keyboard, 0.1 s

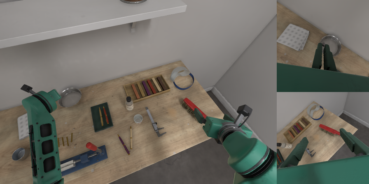R 288 464 192, 17 67 72, 97 0 -23, 104. L -459 553 322, -50 69 53, 74 1 68, 8. Base. Camera 1625, 0 84 54, 100 0 0

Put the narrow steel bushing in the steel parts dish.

L> d2 f16 w16 e2 x8
